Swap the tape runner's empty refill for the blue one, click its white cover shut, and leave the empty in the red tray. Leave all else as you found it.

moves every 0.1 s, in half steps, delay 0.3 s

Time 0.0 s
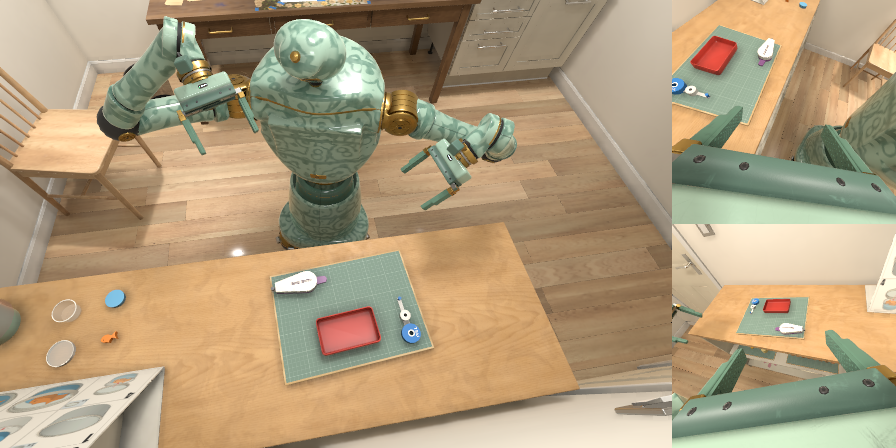C561 R447635372544558431415501447110e369651402 L553673369429566476468501595110e625688420

hold
R500496502 L500496502
R499488504e496486512 L500488502e500488502
R501476504e495472522 L501476504e501476506
R501462506498500500500e494462528 L501464506498500500500e503462510
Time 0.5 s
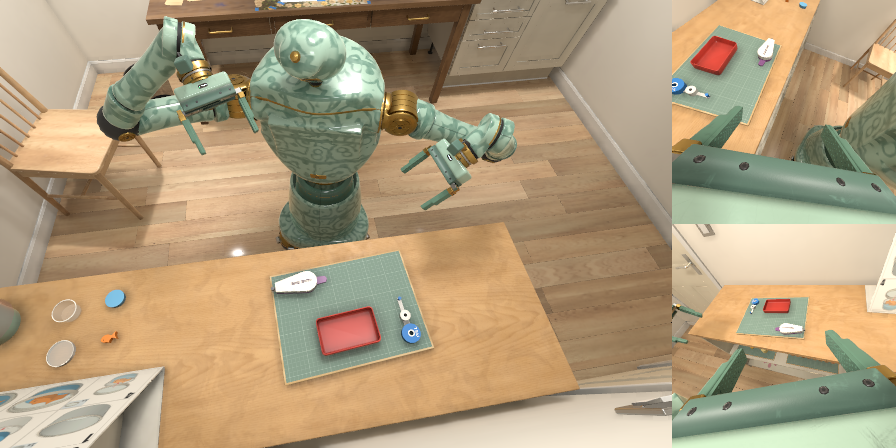C561 R447635372544558431415501447110e369651402 L553673369429566476468501595110e625688420

R499456506e497458524 L499456504e503452508
R499448504e499450524 L500448500e505440509
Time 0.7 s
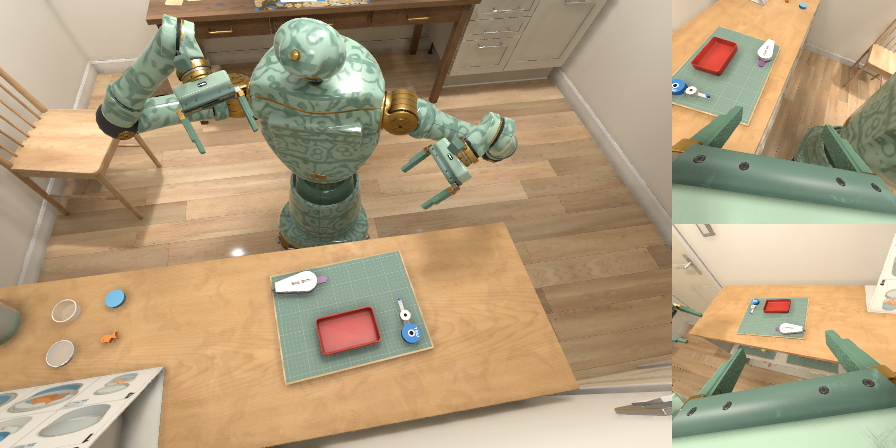C561 R447633372544558431415501447110e369649403 L553671369429566476468501595110e625687420

R500450502e501452522 L500448500e505440511
R500448502e501452520 L500448502e504440513
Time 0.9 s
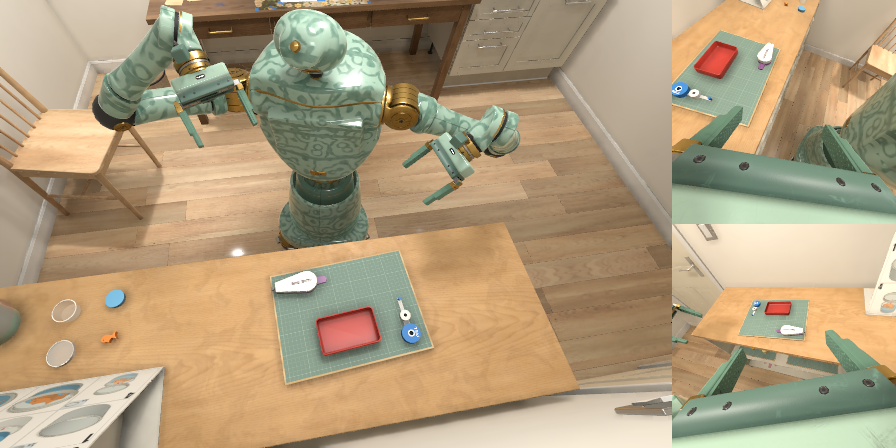C561 R447629372544558431415501447110e368645406 L553667370429566475468502595110e626683421

R500450500e499452520 L500450502e504442513
R500456502e499458520 L500458502e502450512
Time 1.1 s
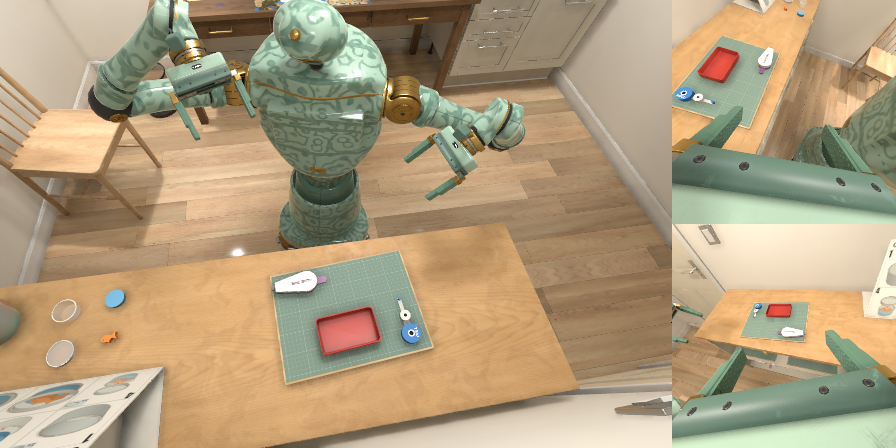C561 R447624373544558431415501447110e368640408 L553662370429566475468502595110e626677422

R500456502e500458518 L500456500e502446512
R500454500e500454518 L500452500e504442515
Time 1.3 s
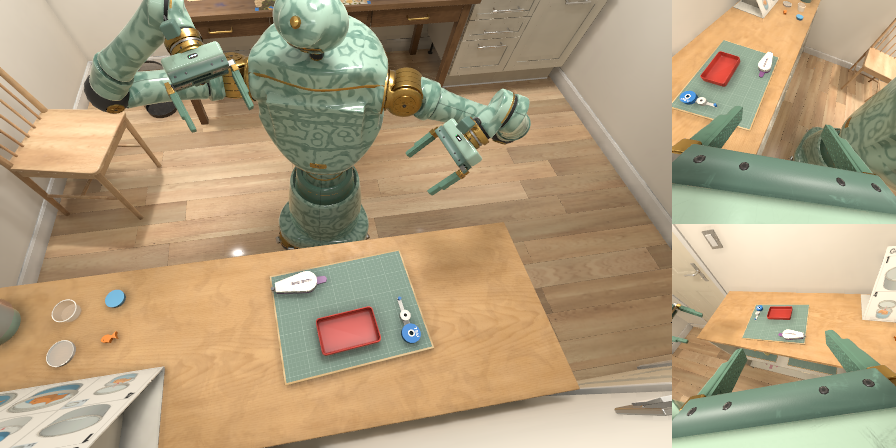C561 R447618373544558431415501447110e368635410 L553656370429566475468502595110e627671423

R500452500e500454518 L502452502e504440515
R500454502e502456516 L500454500e504442513
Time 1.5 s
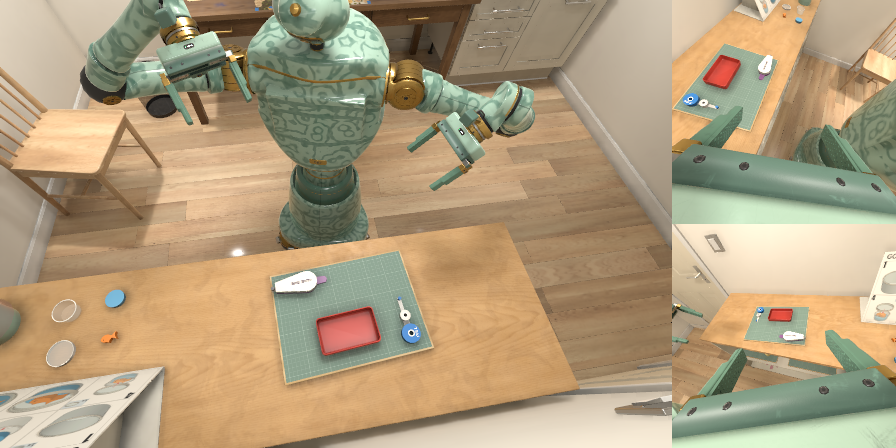C561 R447614373544558431415501447110e368630412 L553652370429566475469501595110e627665425

R500458500e502460514 L500458500e503448510
R498462500e500462514 L500460500e503452510
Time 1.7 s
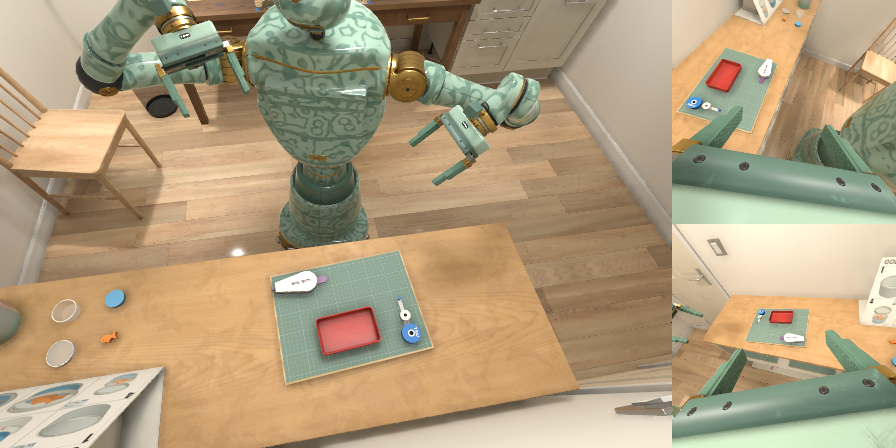C561 R447609373544558431415501447110e368626414 L553647370429566475469502595110e627658426

R498458500e500460512 L500458500e502448512
R500456502e502458512 L500458500e502444512
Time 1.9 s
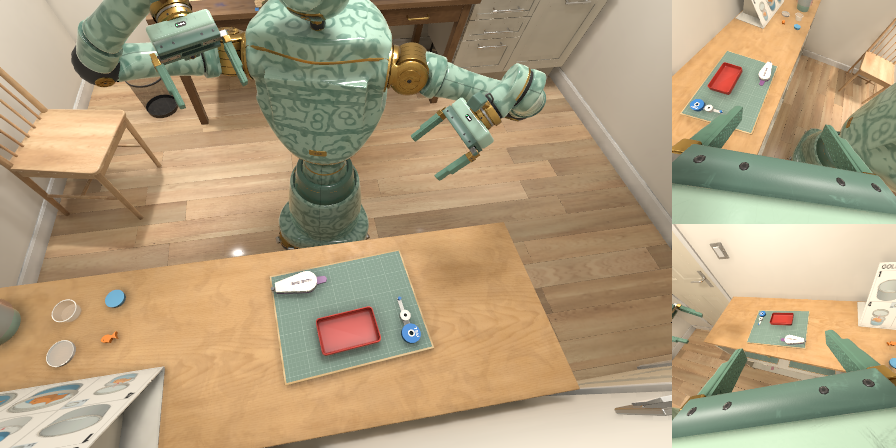C561 R447604373544558431415501447110e369621416 L553642370429566475469502595110e628652427

R500454500e502454512 L500456500e502440512
R500452498e502452514 L500452500e502436512
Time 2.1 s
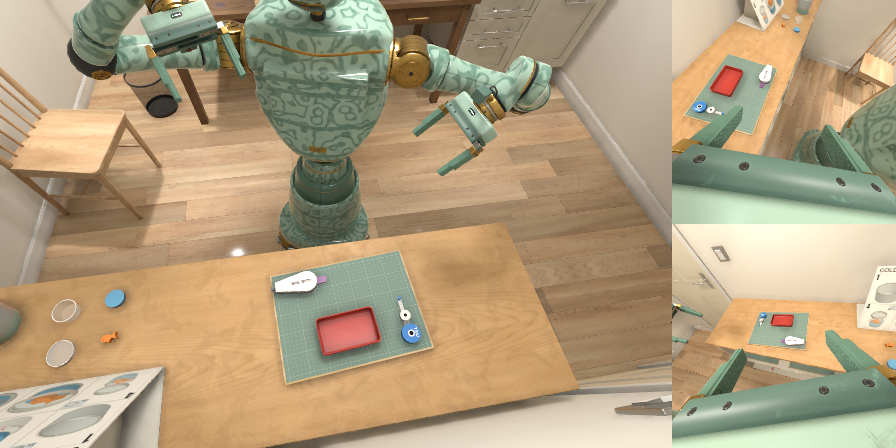C561 R447600372544558431415501447110e369617417 L553638370429566475469502595110e628647428

R500454500e502452514 L500452498e502436512
R500456500e500454512 L500452500e502438512
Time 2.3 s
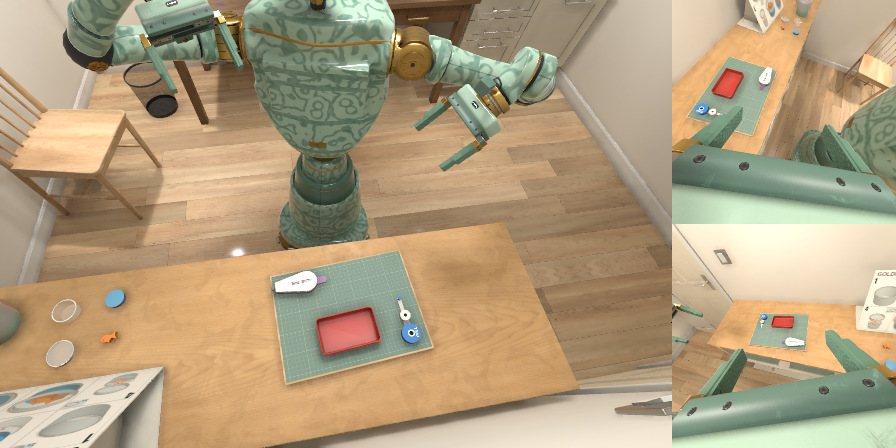C561 R447596373544558431415501447110e369612419 L553634370429566475469502595110e628641429

R498456498e500454512 L500454500e502438512
R498460498e500456512 L500462500e503446510
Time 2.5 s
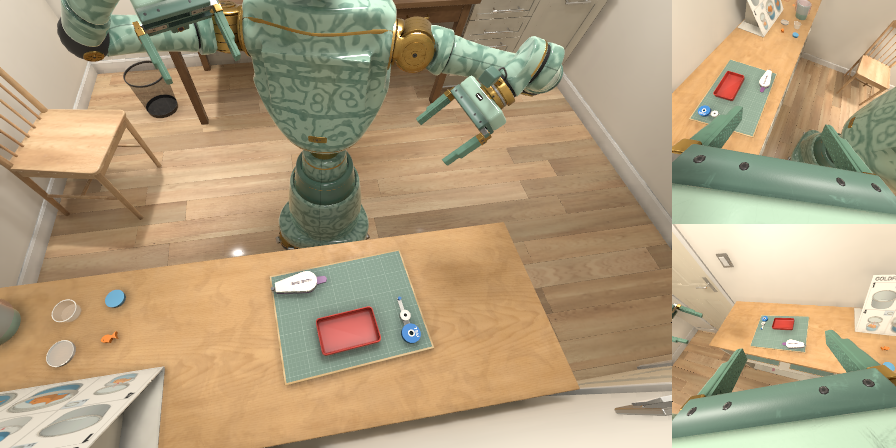C561 R447590372544558431415501447110e369607420 L553629370429566475469502595110e628634431

R500472500e499466510 L500472498e501460508
R500484500e499478508 L500482498
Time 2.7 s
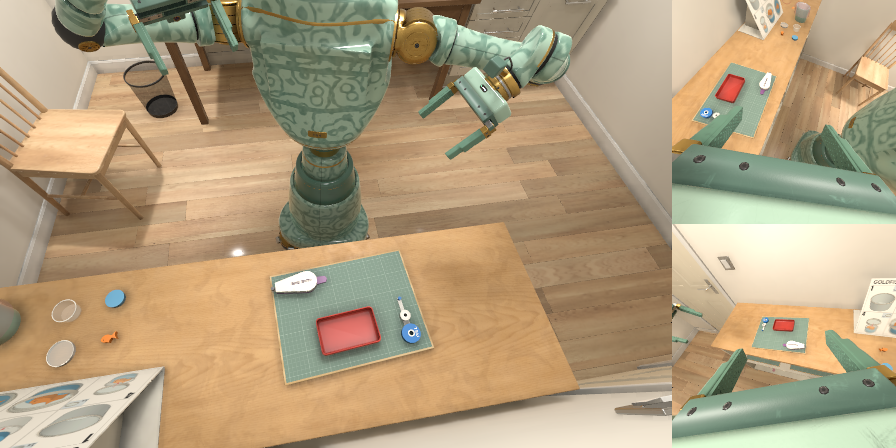C561 R447586372544558431415501447110e369603421 L553624370429566476469501595110e629627432

R500492498
L500498500502498500500
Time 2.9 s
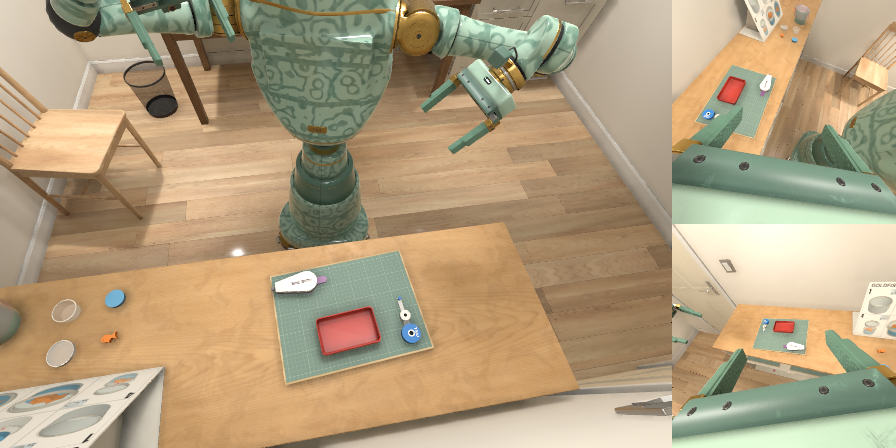C561 R447582372544558431415501447110e369598423 L553620370429566476469502595110e629621433

R500496500500500500500
L500498502500500500500
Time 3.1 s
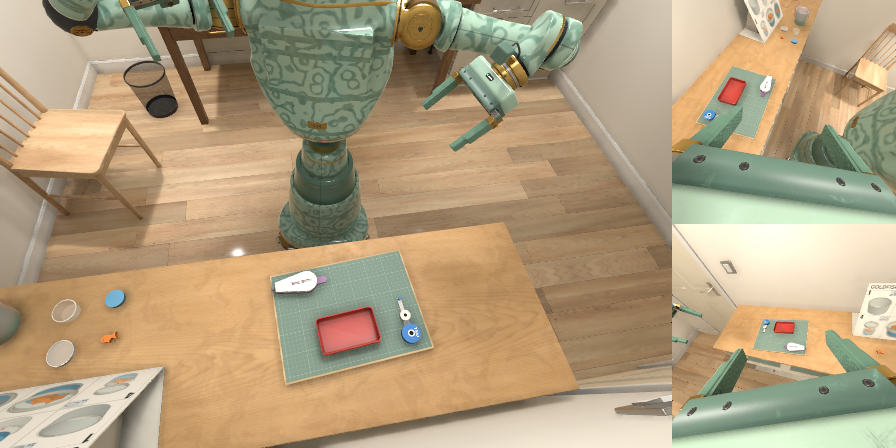C561 R447581372544558431415501447110e369595424 L553619370429566476469502595110e629618434

L500498502
hold
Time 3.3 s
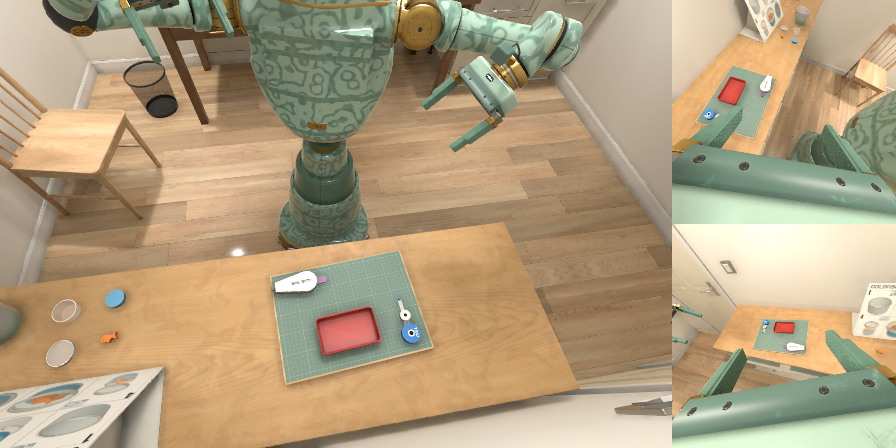C561 R447581371544558431415501447110e369595424 L553619369429566476468501595110e629618434

B502498502
B507494506
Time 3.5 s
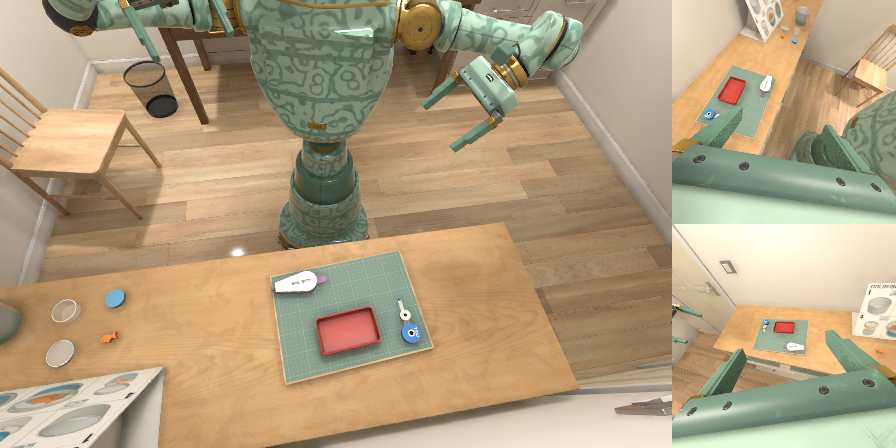C561 R447581372544558431415501447110e369595424 L553619370429566476468501595110e629618434

B512490510
B516486513
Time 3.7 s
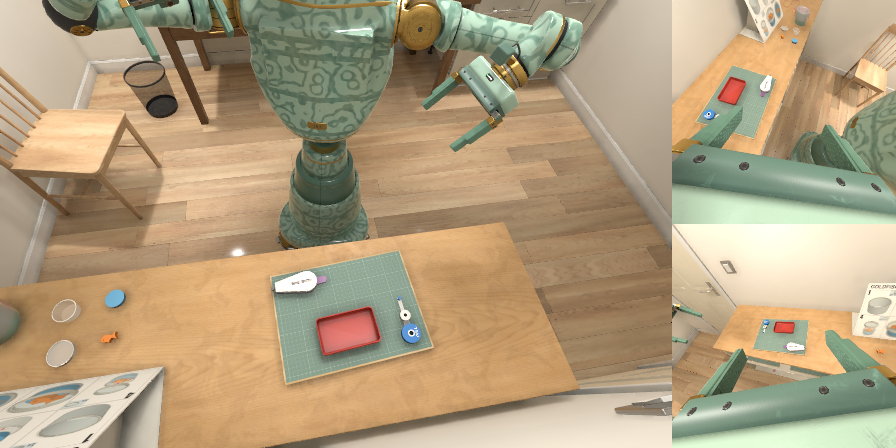C561 R447581372544558431415501447110e369595424 L553619369429566476468501595110e629618434

B519482516
B523480519
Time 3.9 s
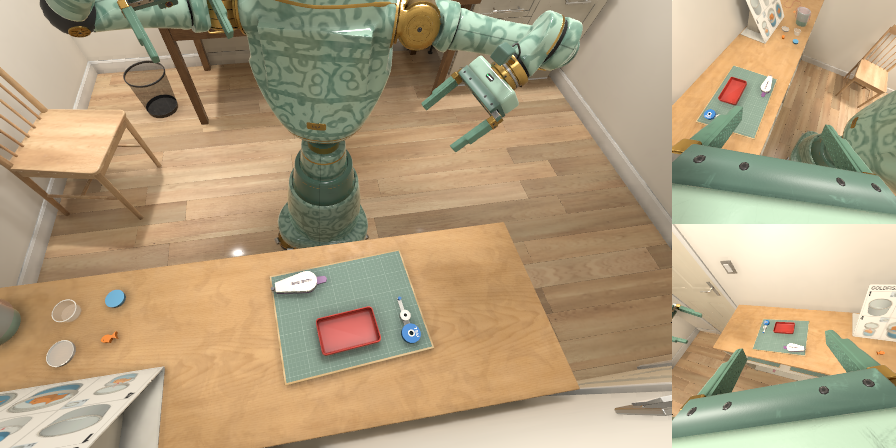C561 R446581370544558431416501446110e368595422 L552619369429566475467501594110e628618434

B526477522
B529475525
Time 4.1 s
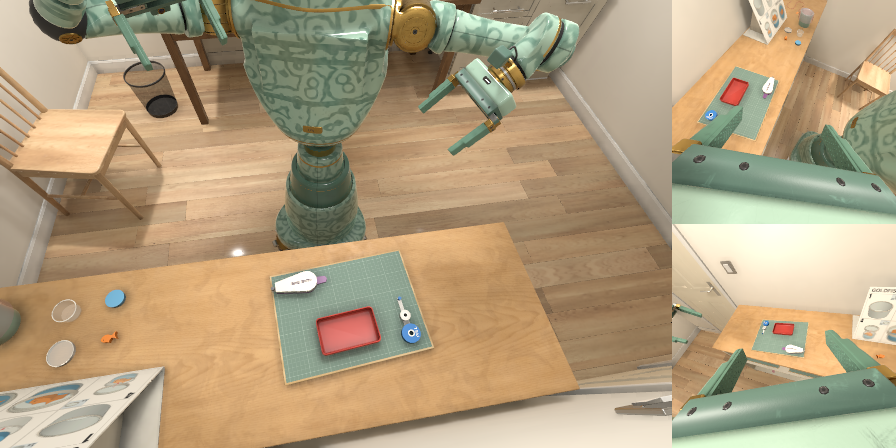C561 R445581365546558432417501445110e366595417 L550619366430566473465501594110e626618433

B531473527
B533472527
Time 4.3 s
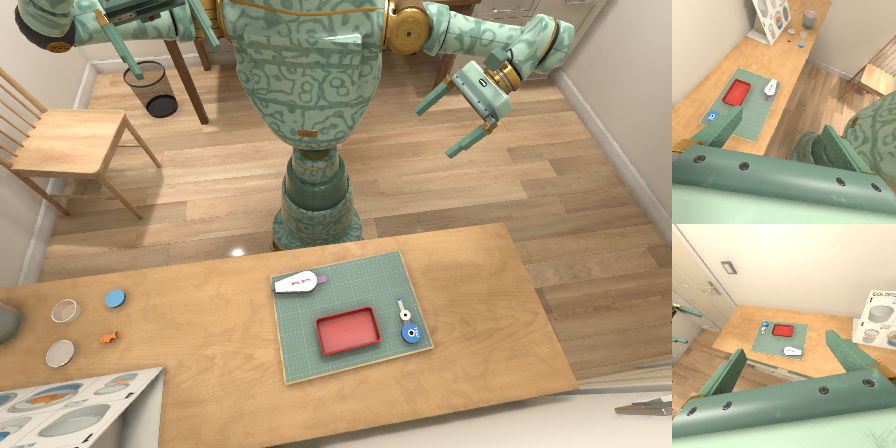C561 R443581360548558434418501442110e363595409 L548619364430566471463501593110e622618433

B533471527
B533471528
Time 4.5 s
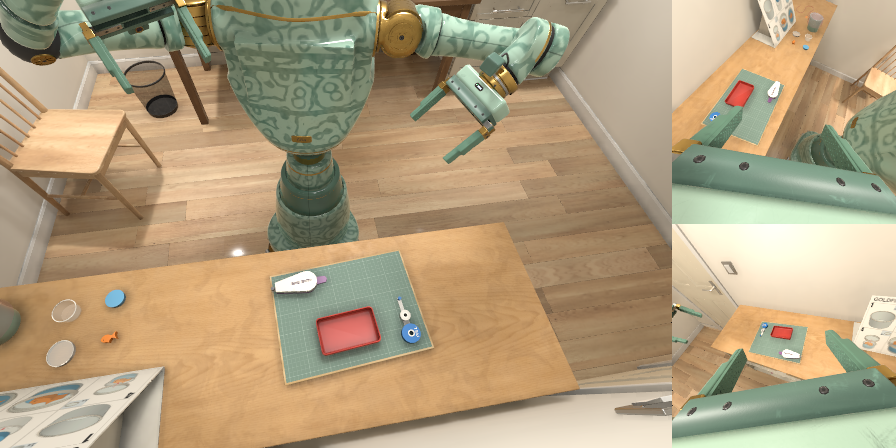C561 R441581352550558435421501439110e359595399 L546619361432566469459501591110e617618432

B532472527
B530474525
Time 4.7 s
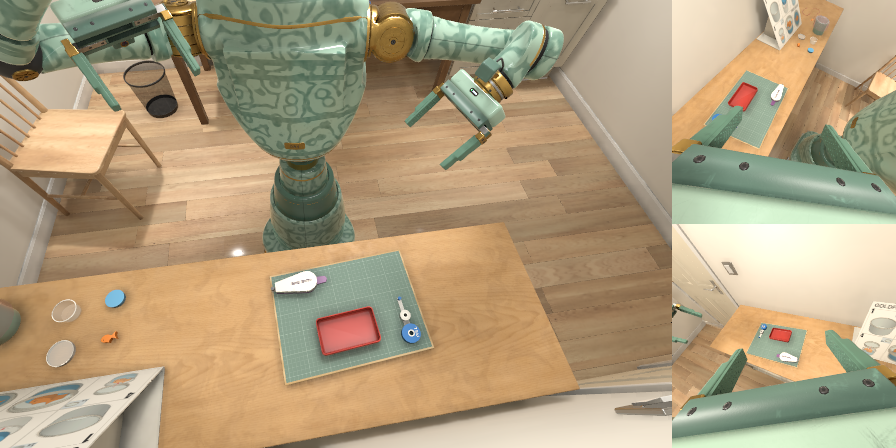C561 R439581344553558437423501436110e356595388 L544619357433566466456501590110e612618431

B528476523
B525478521
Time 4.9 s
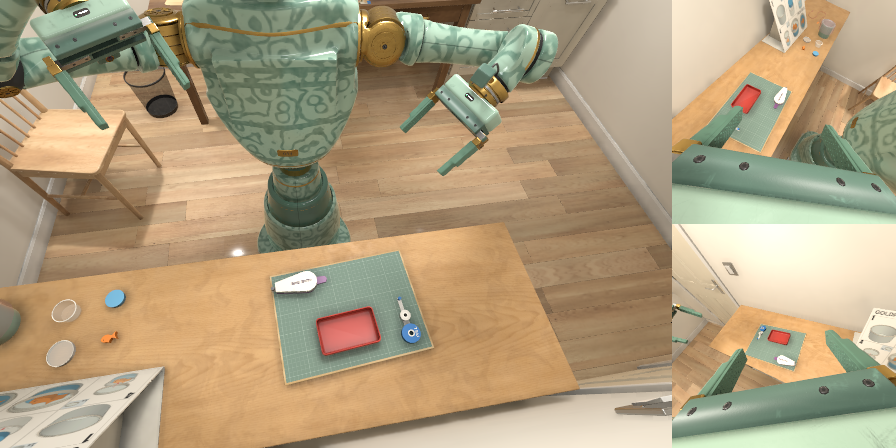C561 R437581336555558440426501433110e352595377 L542619353434566463452501588110e607618430

B521481518
B518484515
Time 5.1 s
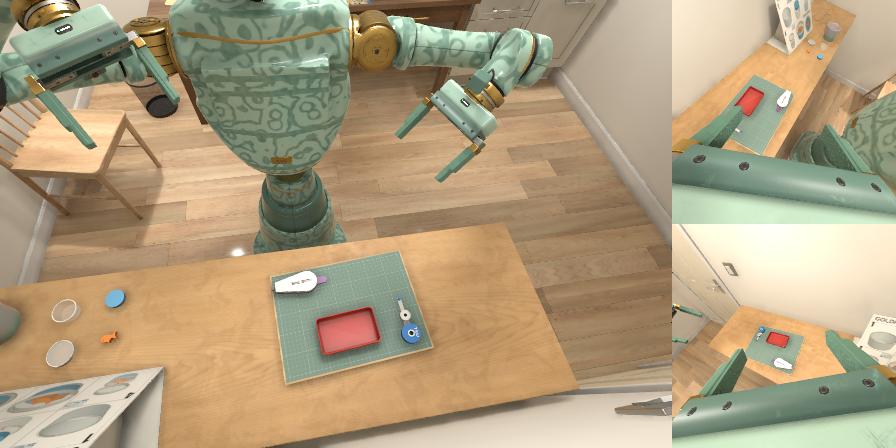C561 R436581329557558442428501430110e349595366 L540619349436566461449501586110e602618428

B514488512
B509492508
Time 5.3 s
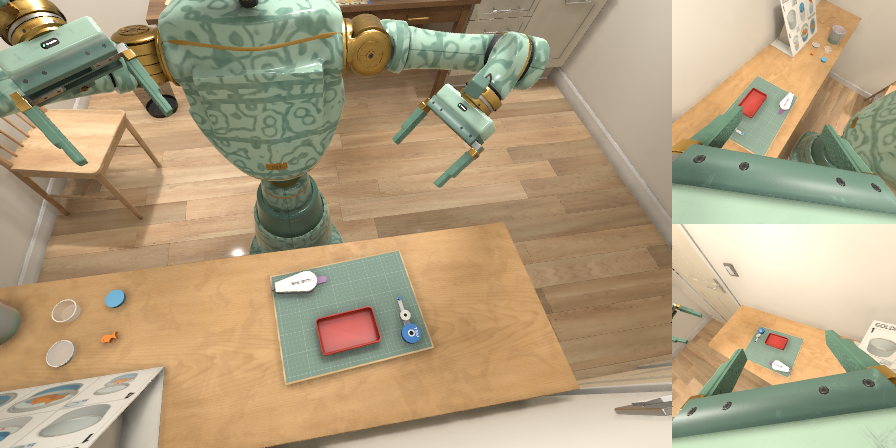C561 R435581322559558443430501428110e347595357 L538619346437566459447501585110e598618427

hold
hold
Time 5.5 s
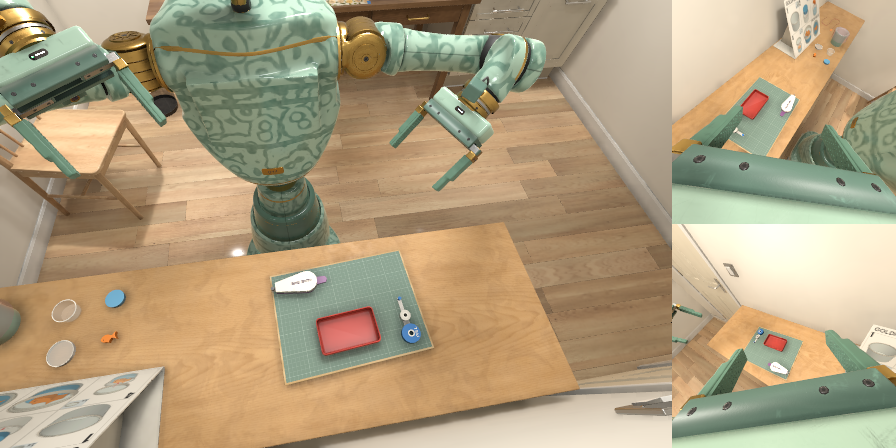C561 R434581318560558445432501427110e346595350 L537619344438566458445501583110e595618426

hold
hold
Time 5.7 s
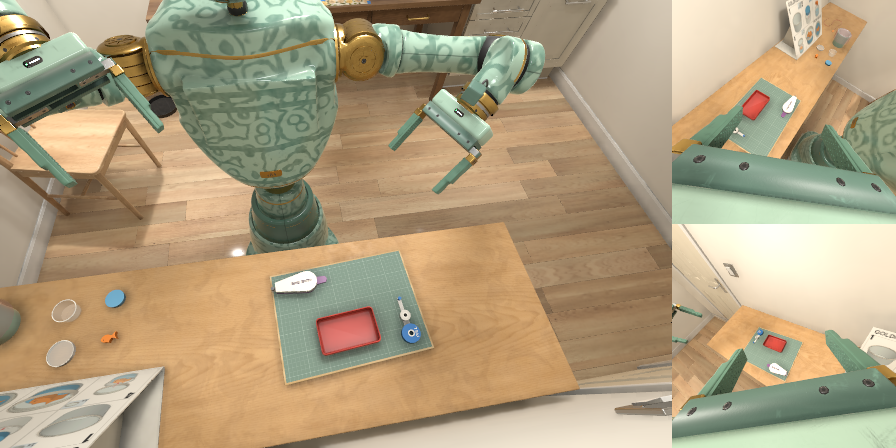C561 R434581316561558445433501426110e346595346 L537619342438566457444501583110e594618425

hold
hold
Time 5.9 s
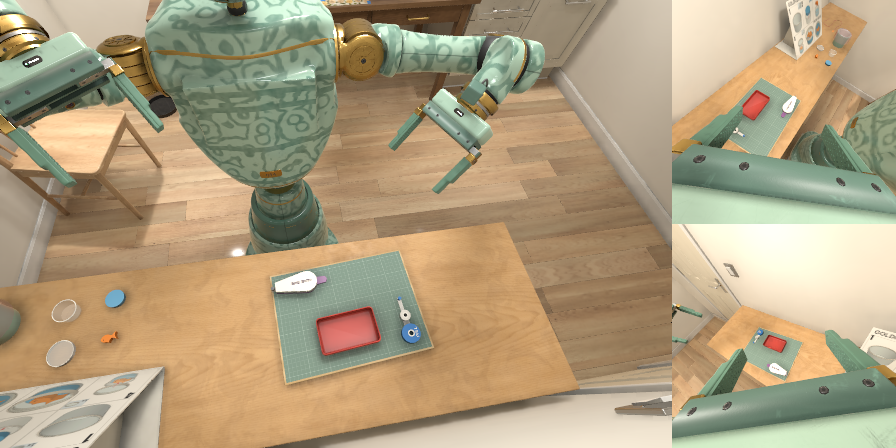C561 R434581317561558445432501426110e346595346 L537619343438566457444501583110e593618425

hold
R514524498516494504460 L490502503504506519460
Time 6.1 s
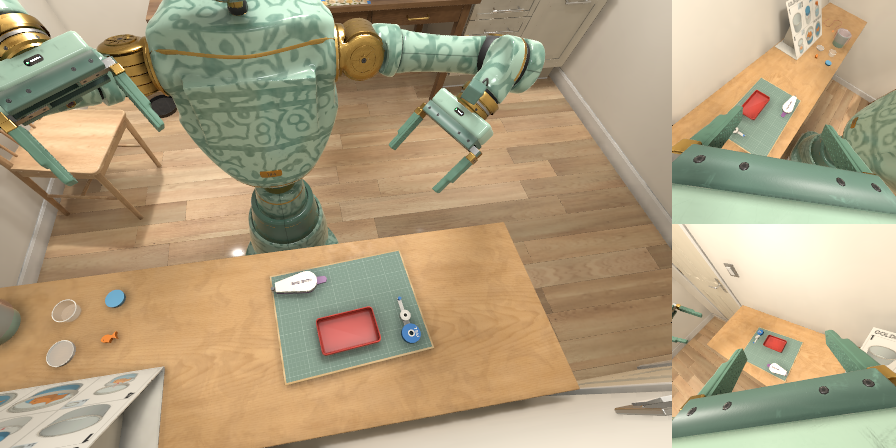C561 R434581317561558445432501426110e346595346 L537619343438566457444501583110e593618425

R529556492533488508460 L476506501511512538460
R546590486549480512460 L466512496522514561460
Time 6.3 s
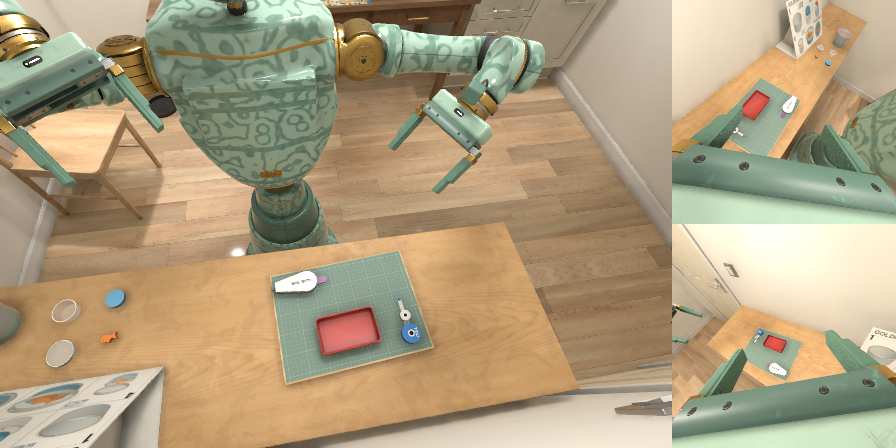C561 R434581316561558445432501426110e346595346 L537619343438566457444501583110e593618425

R556614487556474515500 L463512491534512579460
R558626491553468515500 L463512489545508587460
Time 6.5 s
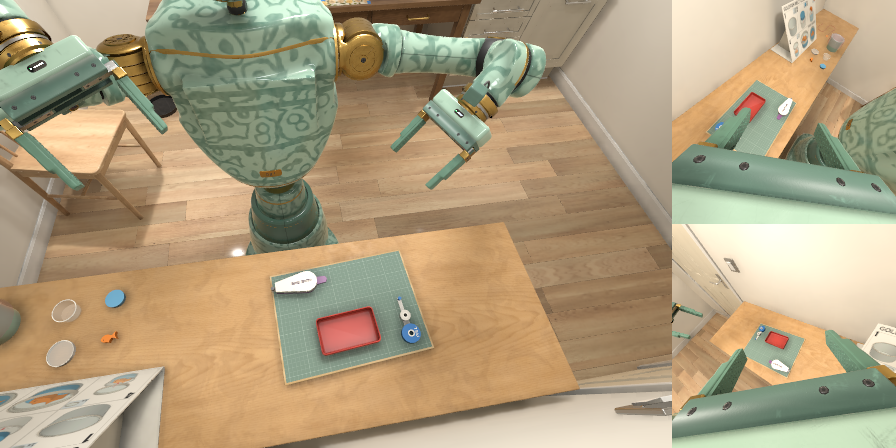C561 R436584316561562451434505425110e346596345 L535619343431561460447495584074e593619425

R555626497543464512500 L466510485551506585466
R550626502531462508485 L468512482558506582500e459606471
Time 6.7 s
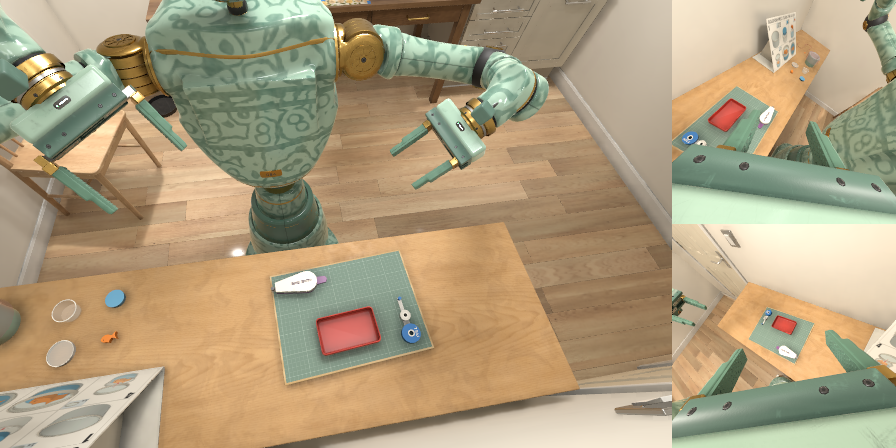C561 R441594315561573469440517422110e350598341 L531620343417547470455475585050e593624424

R548628504524462505500 L471514476562506579500e452602478
R548628506516462500500 L472520468565504575500
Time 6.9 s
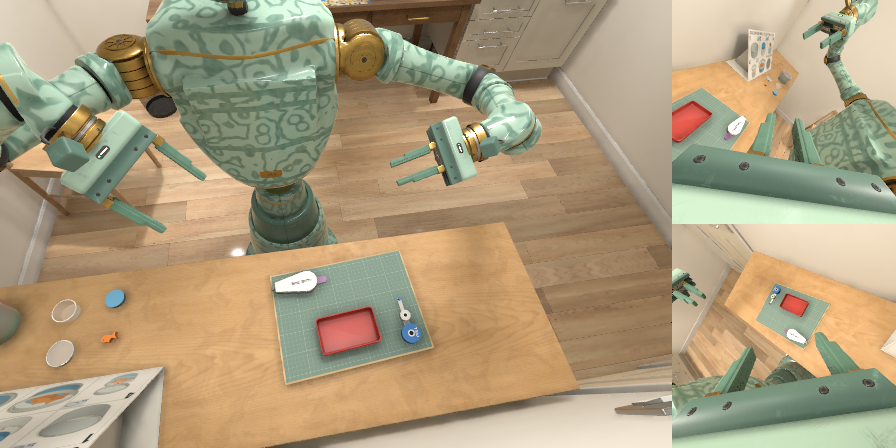C561 R447608314559580490448529419070e356603337 L528622342405524478469448579011e591634420

R545626508508462497500 L471524460567504571500
R541626509501464494500 L470532450570502568500
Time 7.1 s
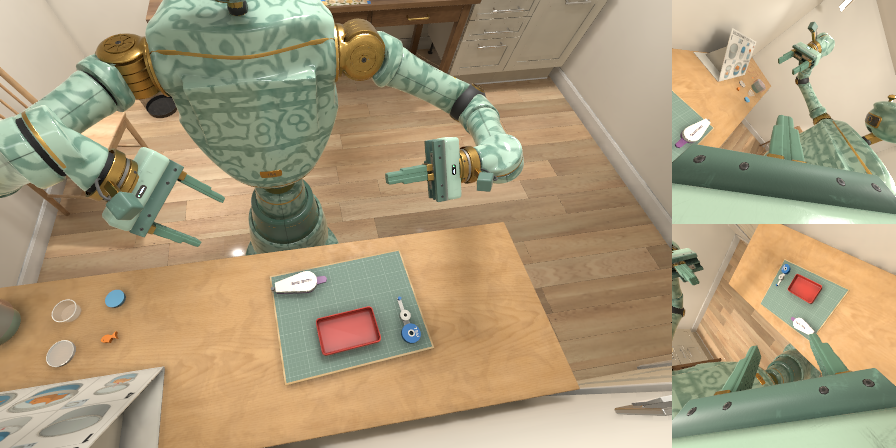C561 R453621314558581508459536416068e361609333 L524623339401499483489425566000e587644417

R539628511493466491500 L466542439574498564500
R539628511487468488500 L459558424578488554500
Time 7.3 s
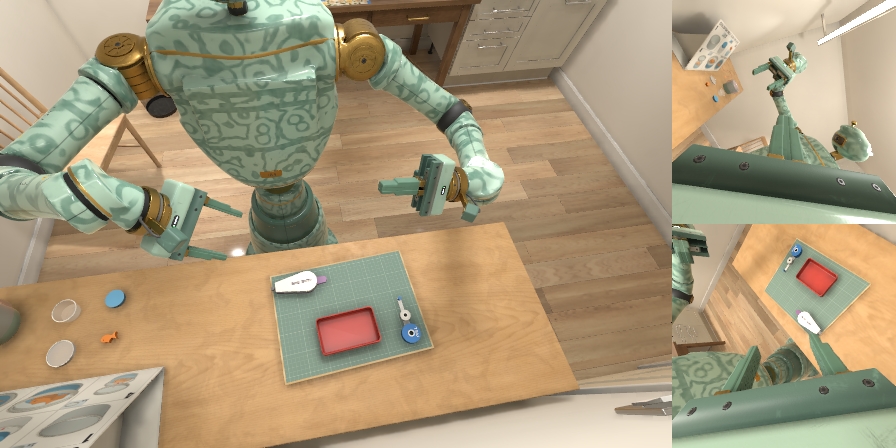C561 R458634315556580520472541414068e365616331 L521625336404478482512412546000e582654415

R539630511481470488500 L453574413579480546500
R537630511476472487500 L453584415571470529500
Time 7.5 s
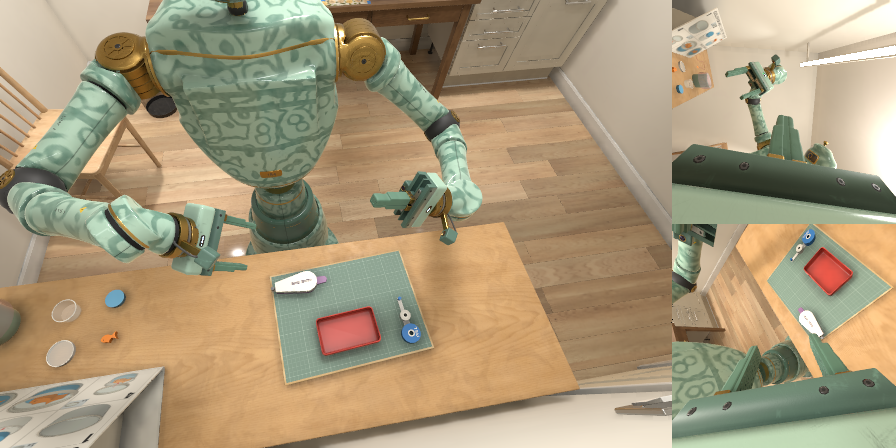C561 R462648316555579528484542411068e369623331 L518628330411461475534408522000e576662414

R537628509470476486500 L454588421559462512500
R537632507463478487500 L460588432547454494500
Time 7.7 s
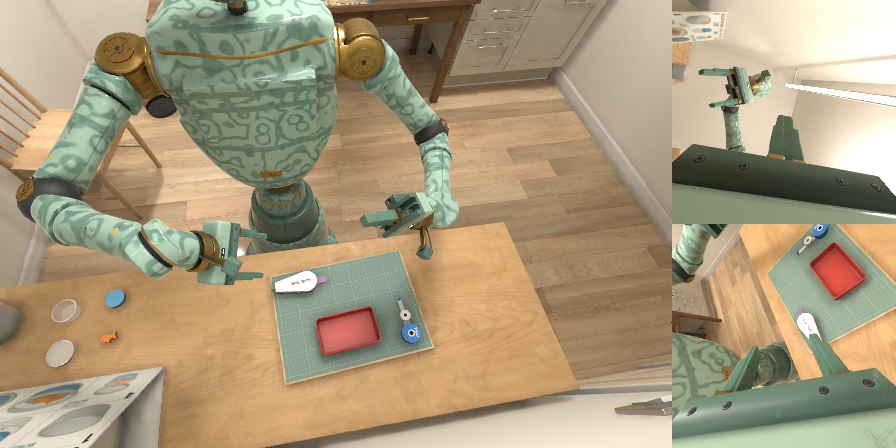C561 R466661317555578530497538408068e371630331 L513634322421455460550414498000e570668415

R537626507461482487500 L468584448537452483500
R529604506465488489500e513560528 L479578463526450471500
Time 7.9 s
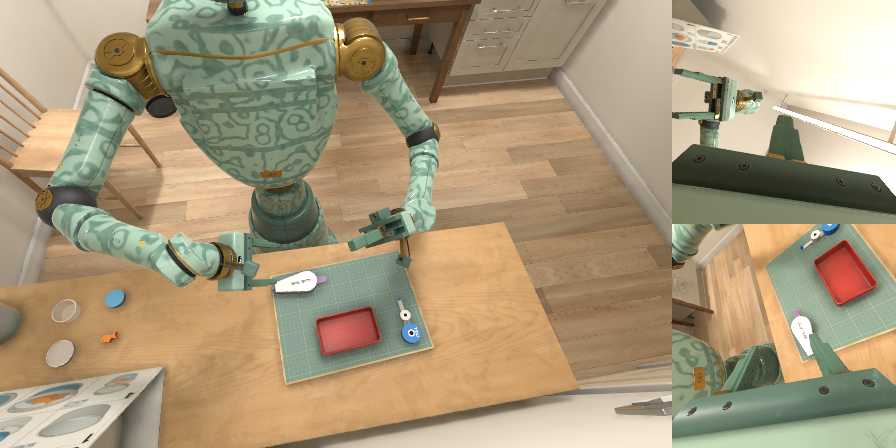C561 R470675318556578529508530405068e374637332 L508643313430460441559421483000e566673415

R522574503471494492500 L485572476519450460500
R510538499482498496500 L489570489513454445500
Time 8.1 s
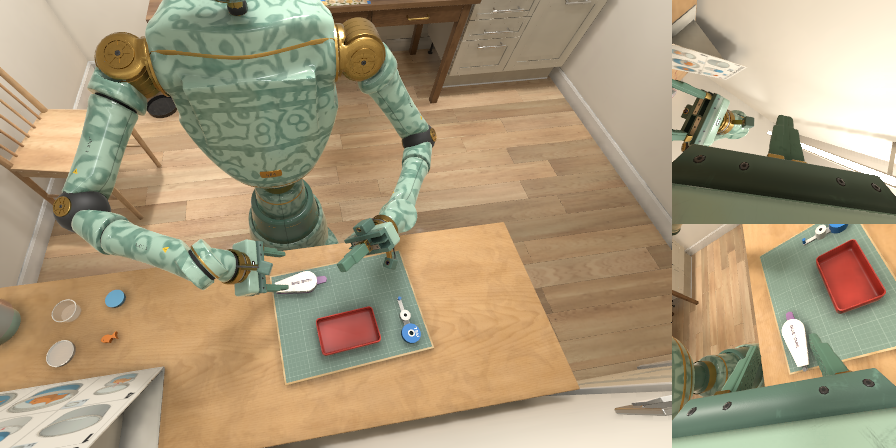C561 R474688319557579524517517403068e376644334 L504652306439472426560423480000e563674415

L494572499511458431500
L495570509511466417500
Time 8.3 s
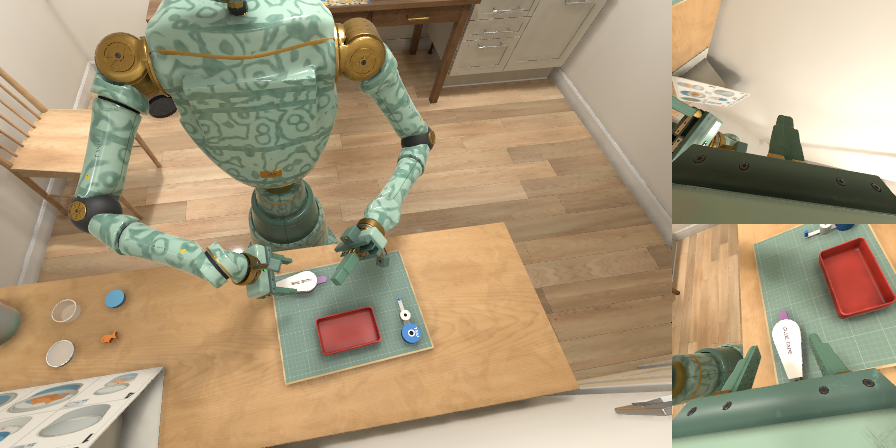C561 R477699320559579517521505402068e378650337 L501660302451484414555418484000e562675414

L497566520510476407500
L499558526511488403500
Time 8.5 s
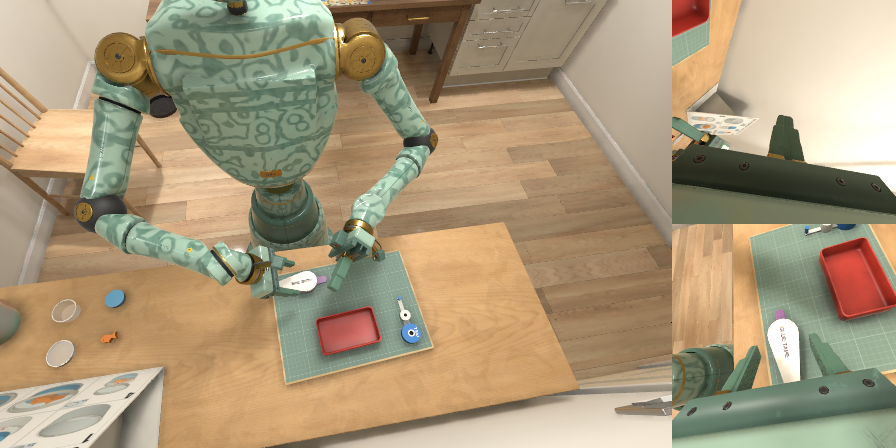C561 R478702320560579514522500402068e378653339 L500667301463496407540409488000e564674411

L500554532513498401500
L500548534515506403500
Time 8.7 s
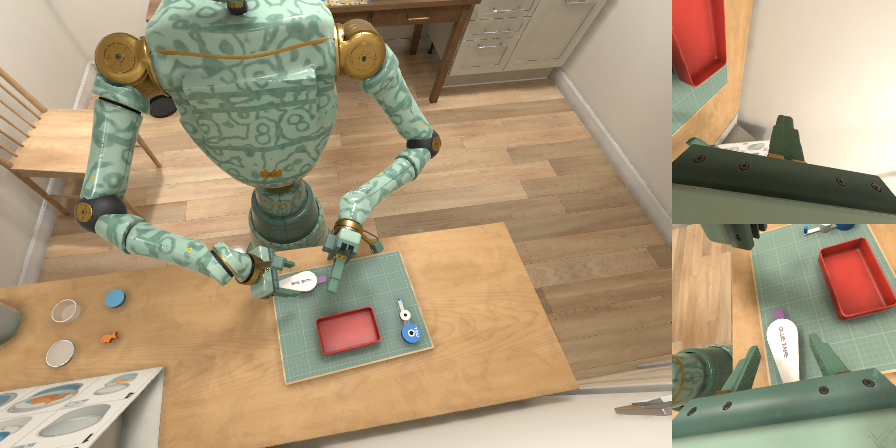C561 R478702320560579513522500402068e378653339 L499674303475509404512401488000e565672407

L501548538517512403500
L502550545521518404500
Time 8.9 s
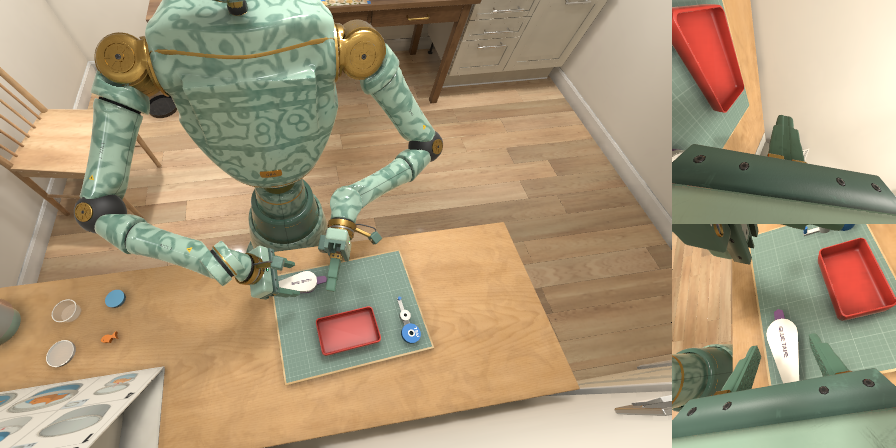C561 R478702320560579513522500402068e378653339 L499681306483519403477404485000e566670404

L502554551524524406500
L495560558529534413500
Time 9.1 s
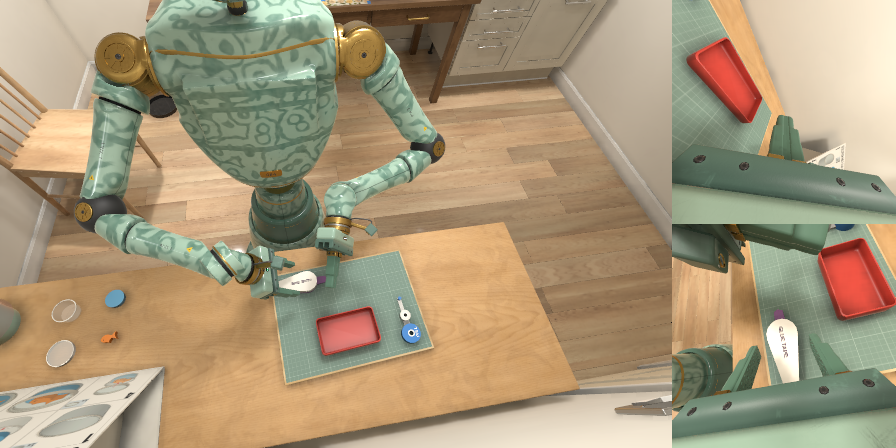C561 R478702320560579513522500402068e378653339 L499686309489529405445418482000e566669402

L488564563533540420500e503486476
L482554558530538437500e499490476
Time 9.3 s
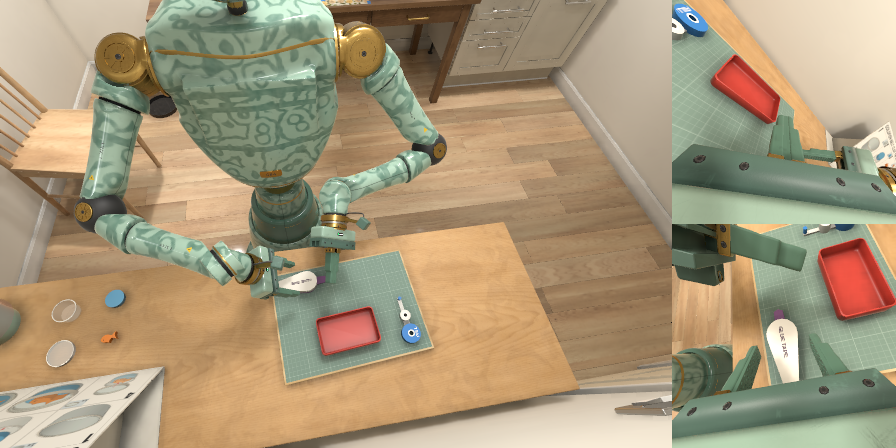C561 R478702320560579513522500402068e378653339 L499691314494538408420443481000e567668400

L480540546526530457500
L485522526515518478500
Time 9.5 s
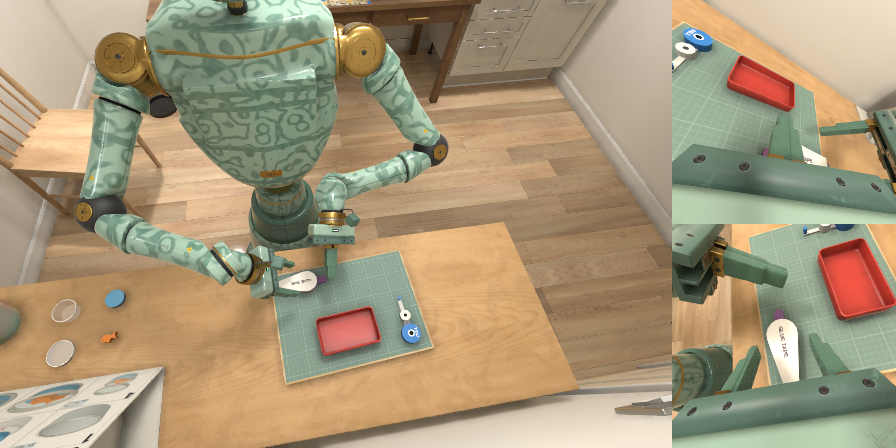C561 R478702320560579513522500402068e378653339 L499698320496549413405473489000e567667398

hold
L498500502
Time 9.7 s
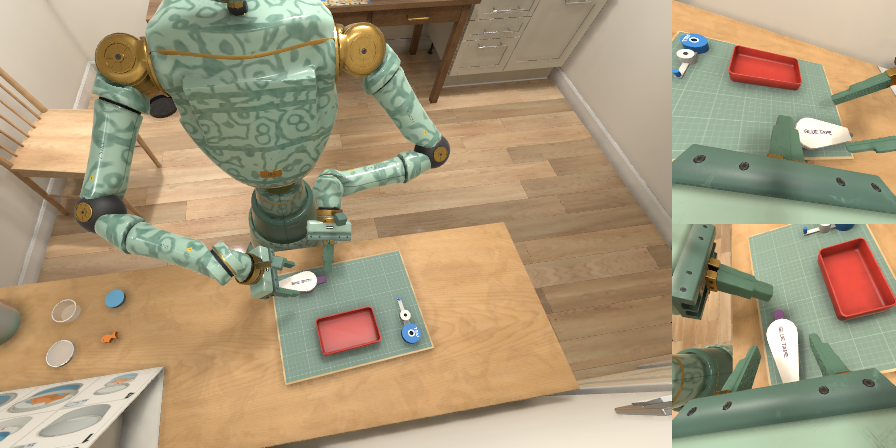C561 R478702320560579513522500402068e378653339 L497703326497558418400494500000e567665396

hold
hold
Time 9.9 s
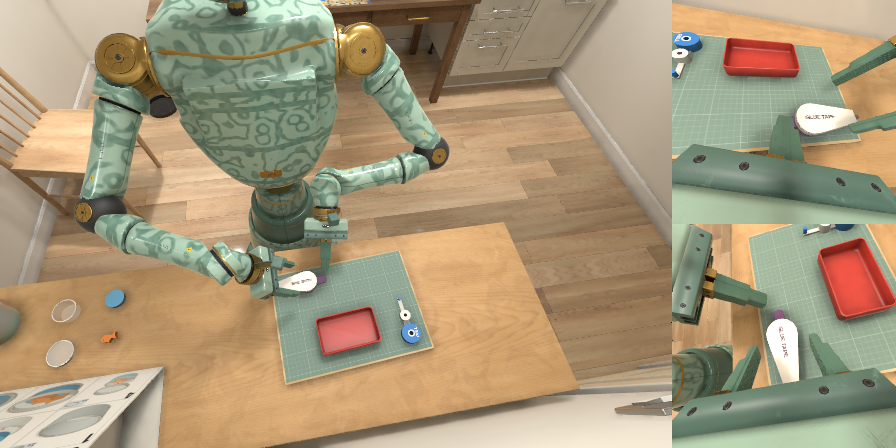C561 R478702319560579513522500402068e378653338 L496705328497561421400501505000e567666394

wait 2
L500498500
hold
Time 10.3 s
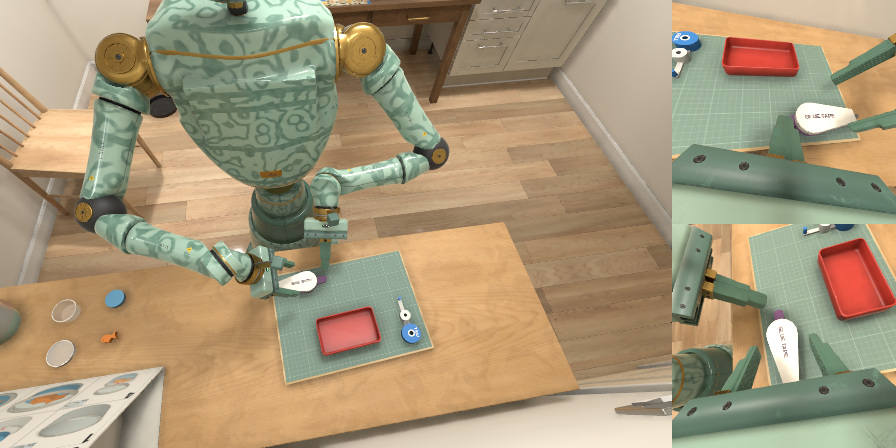C561 R478702319560579513522500402068e378653338 L496705328496561421400500505000e567666394

hold
R523512509 L496502483
R544524516 L494508469
R546532518500498500500 L494516467
R533534512 L495522479
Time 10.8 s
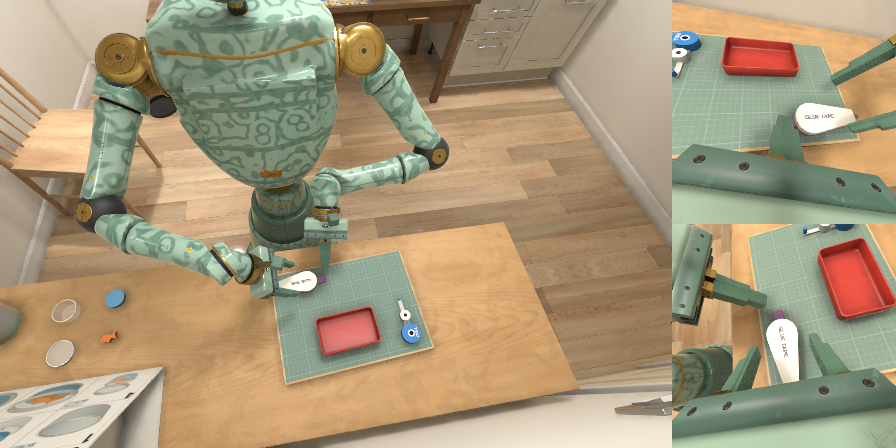C561 R478702319560579513522500402068e378653338 L496705328496561421400500505000e567666394

R515534508 L495524493
R506532503 L496522499
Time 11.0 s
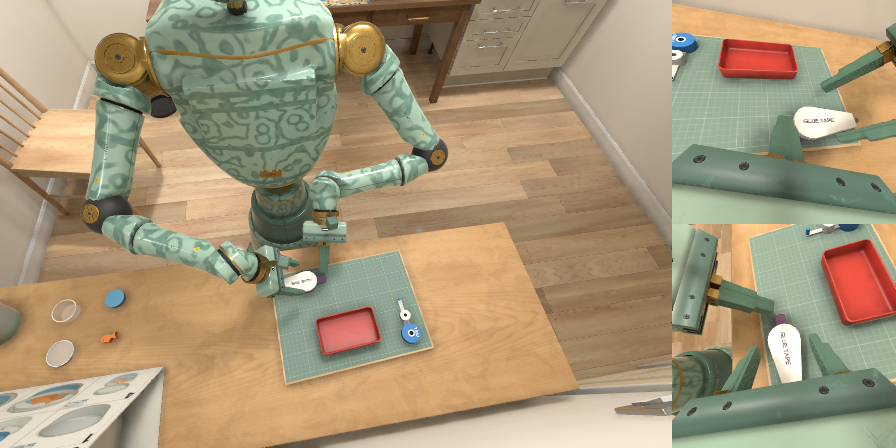C561 R482704321560579513522500402068e382655338 L495706325496561421400500505000e565666392

R500520500 L498514502
hold
